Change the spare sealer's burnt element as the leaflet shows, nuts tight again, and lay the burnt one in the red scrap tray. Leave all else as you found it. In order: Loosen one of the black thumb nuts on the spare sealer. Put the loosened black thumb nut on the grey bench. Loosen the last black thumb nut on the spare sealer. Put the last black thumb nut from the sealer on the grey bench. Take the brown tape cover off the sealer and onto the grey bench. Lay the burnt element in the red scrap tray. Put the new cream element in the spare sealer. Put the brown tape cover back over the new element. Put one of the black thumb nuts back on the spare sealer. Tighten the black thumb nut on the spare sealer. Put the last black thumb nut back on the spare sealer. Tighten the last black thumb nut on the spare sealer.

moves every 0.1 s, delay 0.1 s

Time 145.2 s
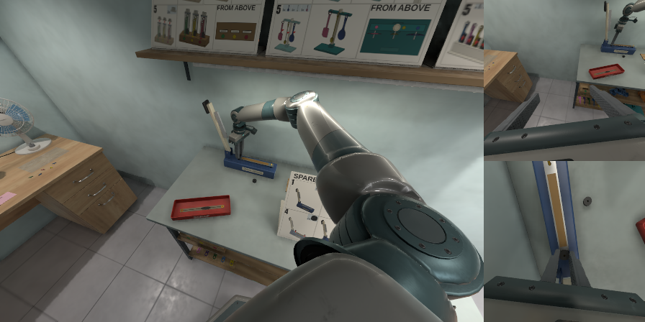C543 R501662432498600502432500427024e556561374 L357600270508563577600491497128e371601148 E464543

R503499500498575502500
R503499500498575502500
R503499501498576502500e493497501
R503499501498576502500
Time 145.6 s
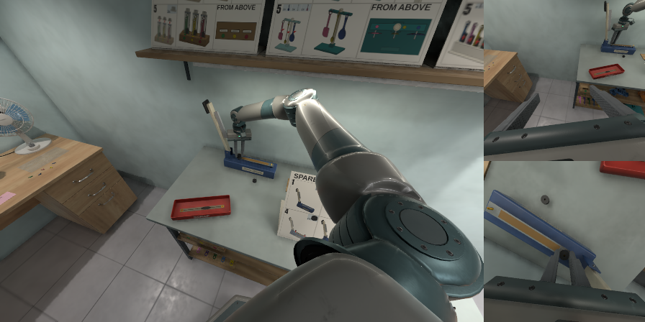C543 R501662432499600501400499501024e555559374 L357600270508563577600491497128e371601148 E464543

R502499501499576502500
R502499501499576501500e493494500
R502499501499575501500
R503499500499568501500e497501501
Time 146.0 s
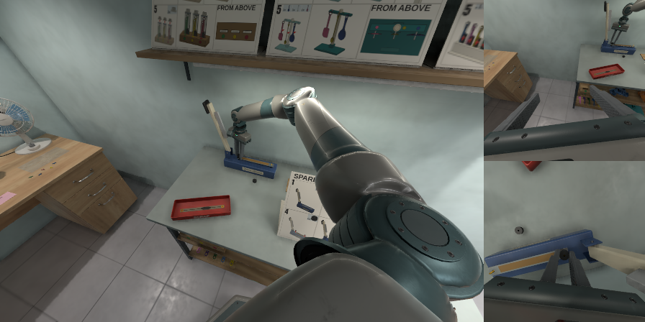C543 R501662432498600501434498575024e554558374 L357600270508563577600491497128e371601148 E464543

R503499500499558500500
R503499500499539500500
R503499500500522500500
hold
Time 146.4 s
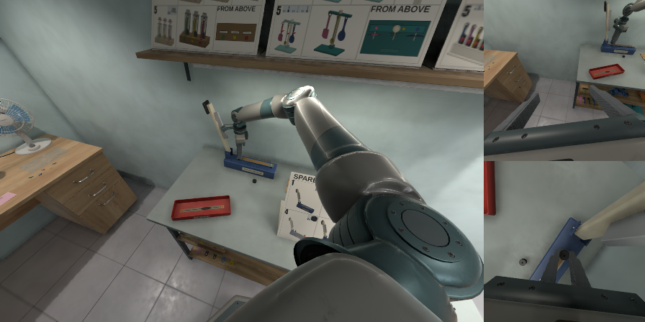C543 R501663432498600501495499600024e554558374 L357601270508563577600491497128e372602148 E464543

R503499500500503500500
hold
hold
R503499500500500500515
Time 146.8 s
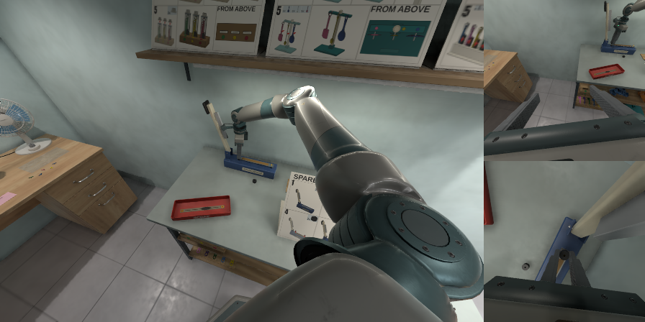C543 R501663432498600501502499600024e554558374 L357601270508563577600491497128e372602148 E464543

R503499500500500500508
hold
hold
R500499499500488500500
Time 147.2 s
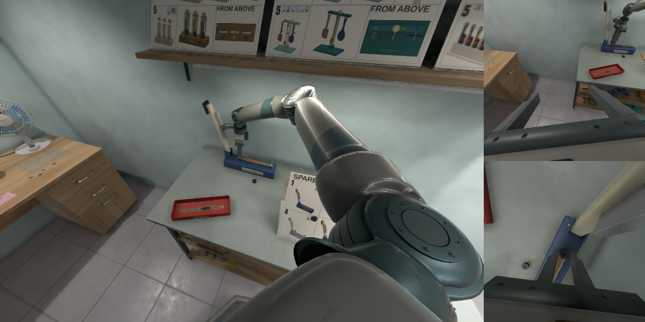C543 R501663432498600501502499600032e554558374 L357600270508563577600491497128e371602148 E464543

R500499499501466499500
R500499499501444499500
R501499499501431499500e499507499
R501499499501427499500
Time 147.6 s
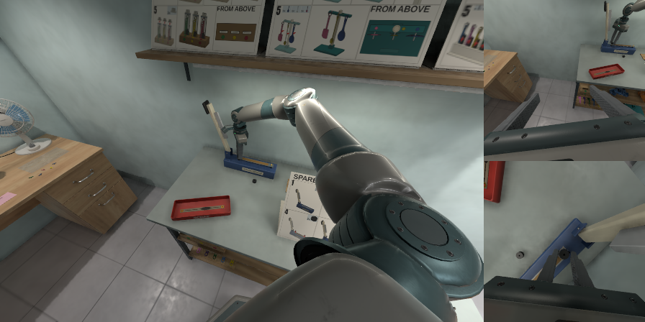C543 R501663432498600501465498594032e555559374 L357601270508563577600491497128e371602148 E464543

R501499499502426499500
R501499499502425499500e500508500
R501499499502425500500
R501499500501425500500e497506500
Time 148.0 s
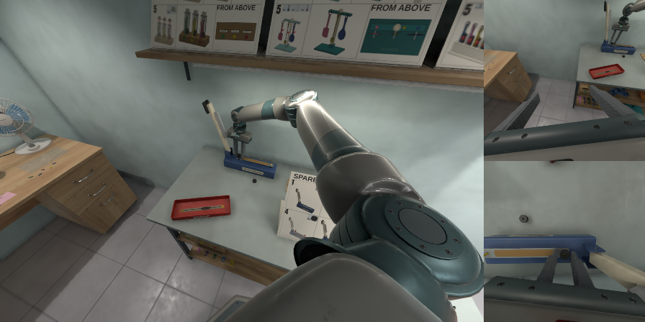C543 R501662432498600501407498538032e556560374 L357600270508563577600491497128e371602148 E464543

R501499500501425499500
R501499499502425499500
R501499499502425499500e498506500
R501499499502425499500
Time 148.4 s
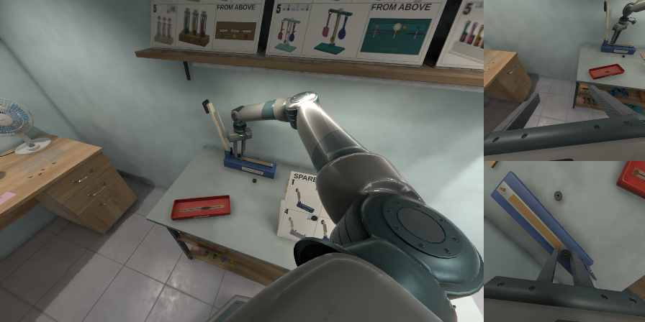C543 R501662432498600501410498457032e556562374 L357600270508563577600491497128e371601148 E464543

R501499499502425499500
R500499499502425499500e497505500
R501499499502425499500
R501499499502425499500
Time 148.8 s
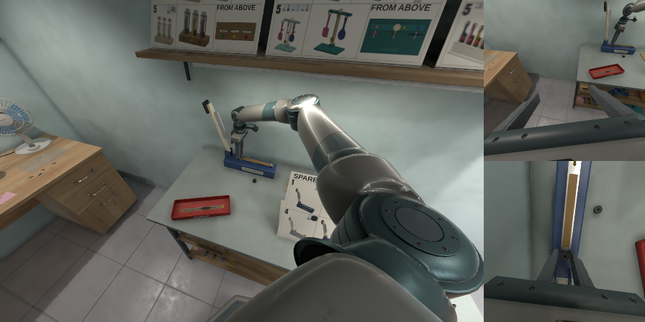C543 R501662432498600501472500404032e557563373 L357600270508563577600491497128e371601148 E464543

R501499499501425500500e497505500
R501499499501425499500
R501498500502426500500
R500499499502425500500e498504500
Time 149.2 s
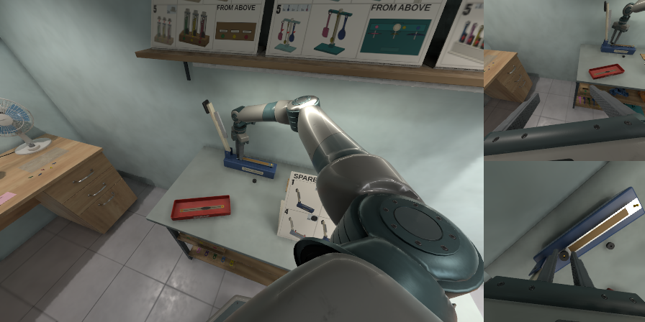C543 R501662432498600501552502415032e558564373 L357600270508563577600491497128e371601148 E464543

R501499499502425500500
R501499499502425499500
R501499500502425499500e496503500
R501500499502429499500
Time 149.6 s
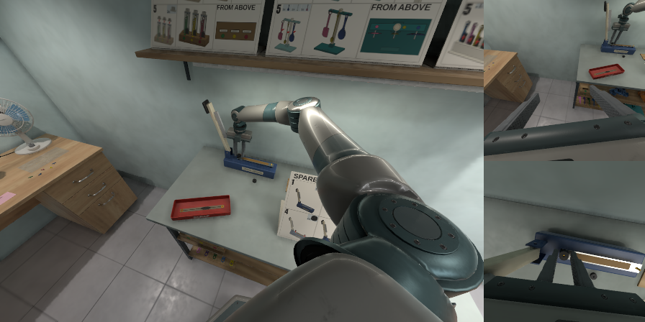C543 R501662432498600501598502481032e558565373 L357600270508563577600491497128e371601148 E464543

R501499500501437500500
R501499499501452500500
R501499499501471500500
hold
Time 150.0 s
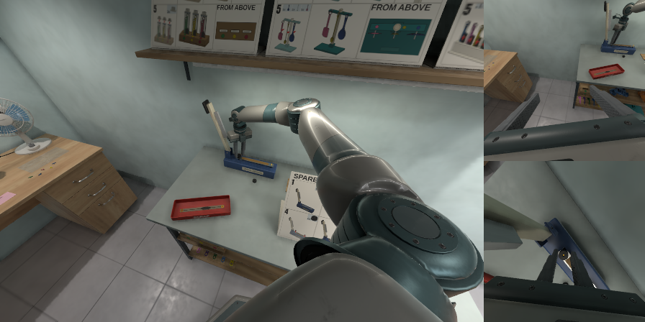C543 R501662432498600501591502542032e558566373 L357600270508563577600491497128e371601148 E464543

hold
R501499499500499500468
hold
hold
